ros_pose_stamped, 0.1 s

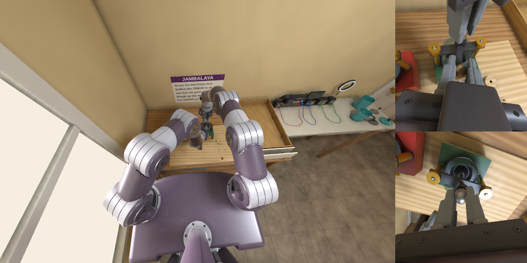R 574 -123 1078, -1 0 -100, 45 -89 -1, 20. L 509 -102 1070, 76 -32 -57, -38 -92 0, 21. Base. Camera 12 -8 1844, 52 -5 -85, -10 -100 0
right_pose: {position: {x: 0.5743, y: -0.1229, z: 1.0776}, orientation: {x: -0.972, y: -0.234, z: 0.004, w: 0.002}}
right_gripper: {position: 0.0198}
left_pose: {position: {x: 0.5088, y: -0.1020, z: 1.0697}, orientation: {x: 0.869, y: -0.174, z: 0.455, w: 0.091}}
left_gripper: {position: 0.0205}
base: {forward: 0.0000, left: 0.0000, turn_left: 0.000}

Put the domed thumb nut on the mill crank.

right_pose: {position: {x: 0.5755, y: -0.1227, z: 1.0765}, orientation: {x: -0.978, y: -0.207, z: 0.004, w: 0.002}}
right_gripper: {position: 0.0075}
left_pose: {position: {x: 0.5084, y: -0.1018, z: 1.0698}, orientation: {x: 0.869, y: -0.174, z: 0.454, w: 0.091}}
left_gripper: {position: 0.0180}
base: {forward: 0.0001, left: 0.0001, turn_left: 0.000}
